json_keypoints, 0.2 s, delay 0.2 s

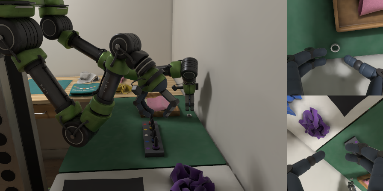R 533 -382 201, 15 0 -99, -81 58 -12, 39, tips 0 -29 129, 12 28 131, -12 28 131. L 733 47 42, 5 0 -100, 21 98 1, 34, tips 0 27 130, 12 -25 130, -12 -25 131. Base. Camera 465 -1064 509, 3 94 -33, 100 -4 -2
{"right": {"points": [514.9, -382.4, 319.7, 556.6, -399.4, 204.5, 508.6, -365.0, 197.4], "thumb": [0.0, -28.7, 129.3], "index": [11.5, 28.1, 130.9], "middle": [-11.5, 27.6, 130.5]}, "left": {"points": [727.1, 46.3, 162.2, 738.3, 73.3, 42.7, 727.0, 20.0, 42.0], "thumb": [0.0, 26.5, 129.6], "index": [11.5, -24.8, 130.5], "middle": [-11.5, -25.2, 131.2]}, "base": [0.0, 0.0, 0.000]}

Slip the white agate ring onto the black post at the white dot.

{"right": {"points": [515.4, -382.3, 309.9, 556.9, -399.2, 194.8, 509.2, -365.1, 187.7], "thumb": [0.0, -28.4, 129.2], "index": [11.5, 28.2, 130.8], "middle": [-11.5, 27.7, 130.5]}, "left": {"points": [727.2, 46.5, 153.0, 738.3, 73.6, 33.5, 727.0, 20.0, 32.8], "thumb": [0.0, 27.2, 129.3], "index": [11.5, -25.8, 131.3], "middle": [-11.5, -25.6, 131.1]}}
